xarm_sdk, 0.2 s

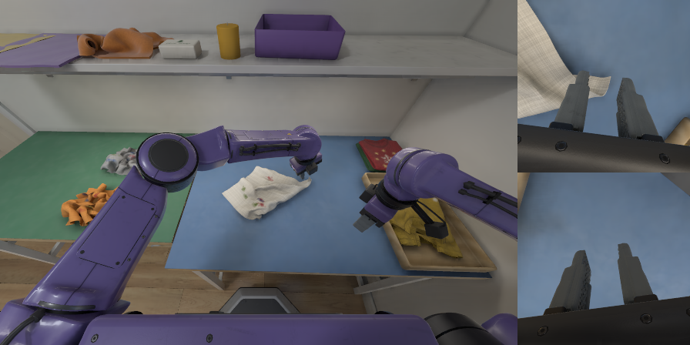R 326 -286 112, 0 0 -100, -65 76 0, 32. L 549 -181 52, 26 -26 -93, 38 -86 35, 32. Base. Head 0 50. Camera 127 0 555, 64 0 -77, 0 -100 0
right.set_servo_cartesian([325.9, -285.6, 111.8, 180.0, 0.2, -139.8])
right.set_gripper_position(287)
left.set_servo_cartesian([549.2, -181.2, 52.4, 159.6, -7.0, 26.3])
left.set_gripper_position(290)
base.move(0.0, 0.0, 0.0)
head.move(0.0, 50.0)

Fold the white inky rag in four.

right.set_servo_cartesian([325.8, -285.6, 111.8, 180.0, 0.2, -139.5])
left.set_servo_cartesian([549.9, -175.0, 59.3, 160.0, -6.1, 28.7])
